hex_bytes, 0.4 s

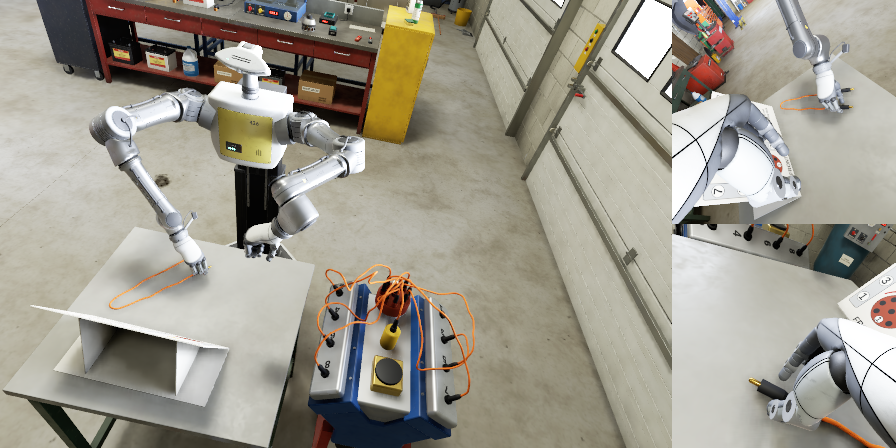R -342 1176 986, 12 99 12, 66 2 -75, 15, tips 15 28 134, 17 73 135, 7 47 80, -11 43 71. L -96 855 785, 3 100 3, 99 -3 -13, 15, tips 15 -29 134, 17 -73 135, 7 -47 80, -11 -44 71. Base. Camera 1200, 10 66 74, 99 -14 0

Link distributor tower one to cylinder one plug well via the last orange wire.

7FD7FE855800800800DAA800800800800800800800800800800800800800800800800800800DAD800800800800800800800800800800800800800800800
